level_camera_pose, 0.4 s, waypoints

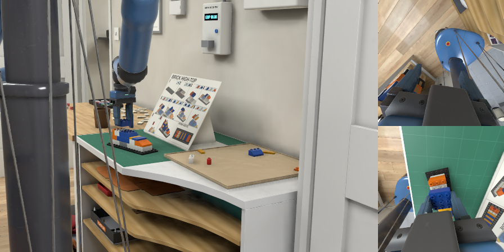R -259 349 1854, 1 100 -1, 72 0 69, 46. L -517 352 1514, -2 100 -9, 93 -1 -36, 94. Base. Camera 451, 0 19 98, 100 -1 0
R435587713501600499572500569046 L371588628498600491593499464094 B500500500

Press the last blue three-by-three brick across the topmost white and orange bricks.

R432589715500600499571500571037
